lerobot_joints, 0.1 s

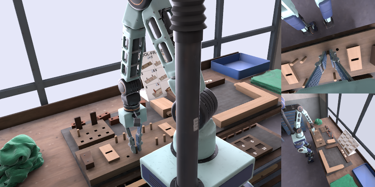R joints -20 20 -9 144 11 17 5, 305 53 73, -1 0 -100, 9 100 0, 14. Torso joints 376. Base. Camera -449 490 731, 76 -49 -43, -56 -82 -7
{"j1.pos": -19.6, "j2.pos": 19.6, "j3.pos": -9.4, "j4.pos": 144.4, "j5.pos": 11.5, "j6.pos": 16.9, "j7.pos": 5.0, "grip.pos": 10, "t1.pos": 375.9, "forward.pos": 0.0, "left.pos": 0.0, "turn_left.pos": 0.0}

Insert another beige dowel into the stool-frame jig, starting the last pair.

{"j1.pos": -19.5, "j2.pos": 19.7, "j3.pos": -9.3, "j4.pos": 144.5, "j5.pos": 11.6, "j6.pos": 16.7, "j7.pos": 4.9, "grip.pos": 15, "t1.pos": 375.9, "forward.pos": -0.1, "left.pos": 0.0, "turn_left.pos": 0.0}
